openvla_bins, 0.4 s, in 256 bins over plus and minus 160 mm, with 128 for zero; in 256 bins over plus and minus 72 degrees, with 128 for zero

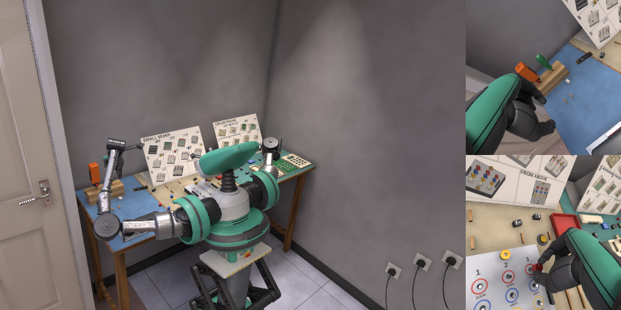R -157 136 1877, -12 92 38, 0 -38 92, 5, tips 15 32 124, 16 58 126, 6 45 63, -10 42 56, -22 42 51. L -528 87 1443, -8 89 45, 49 43 -76, 18, tips 15 -24 125, 15 -70 125, 7 -43 74, -10 -40 66, -21 -39 60. Base. Camera 1065, 8 -89 -45

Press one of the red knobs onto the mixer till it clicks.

127 137 132 127 127 128 0 128 128 128 128 128 128 128 128 128 128 128 128 128 128 128 128 128 128 128 128 128 47 128 128 128 128 128 128 128 128 128 128 128 128 128 128 128 128 128 128
